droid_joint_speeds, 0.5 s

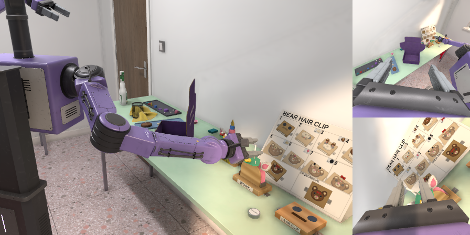R joints 107 147 60 95 81 -9 41, 200 -816 191, 68 -71 -18, -60 -41 -68, 38. L joints 135 59 88 98 129 78 -61, 437 110 638, 17 -87 -47, -98 -12 -15, 94. Torso joints 757. Base. Camera -792 -793 647, 91 25 -34, 27 -96 0

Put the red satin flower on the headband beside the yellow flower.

[-1.53, -0.14, 0.80, 0.39, 1.44, 0.00, -0.48, 0.63, -0.01, 0.00, 0.01, 0.00, 0.00, 0.00, 0.00, 0.00, -0.001, 0.000, 0.000, 0.000]
